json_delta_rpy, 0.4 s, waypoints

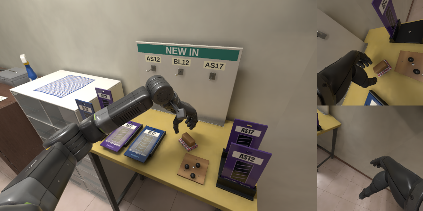R 334 -499 257, 0 0 -100, 100 0 0, 96, tips 15 -12 123, 21 106 124, 4 106 125, -13 107 122, -28 104 102. L 574 163 83, 3 8 -100, -77 63 3, 46, tips 15 -16 125, 21 -78 126, 4 -77 125, -12 -78 122, -28 -80 109. Base. Head 26 29. Camera 123 38 502, 74 38 -55, 43 -90 -4

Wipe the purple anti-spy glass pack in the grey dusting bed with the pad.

{"right": {"position": {"x": -0.1, "y": 0.0, "z": 0.1}}, "left": {"position": {"x": 1.2, "y": -21.2, "z": 1.6}, "rotation": {"roll": 0.6, "pitch": -1.9, "yaw": -6.0}, "grip": 0.49, "thumb": {"thumb_x": 0.1, "thumb_y": 0.4, "thumb_z": 0.0}, "index": {"index_x": 0.0, "index_y": -0.2, "index_z": 0.0}, "middle": {"middle_x": 0.0, "middle_y": -0.1, "middle_z": 0.0}, "ring": {"ring_x": 0.0, "ring_y": -0.5, "ring_z": 0.0}, "little": {"little_x": -0.4, "little_y": -0.4, "little_z": 0.6}}, "base": {"forward": 0.0, "left": 0.1, "turn_left": 0.0}}
